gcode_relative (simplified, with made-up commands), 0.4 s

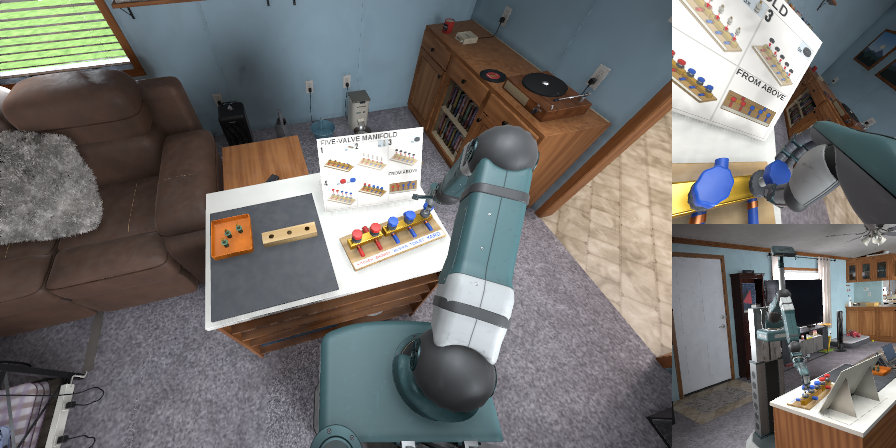R 644 -181 929, 0 0 -100, 95 -32 0, 31, tips 16 25 124, 24 70 125, 6 71 125. Base. Head 0 56. Camera 11 173 1746, 56 0 -83, 0 -100 0

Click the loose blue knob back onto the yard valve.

G91 G1 X1.4 Y-1.3 Z-13.7 A1.0 B-1.0 C-1.5 S16.0
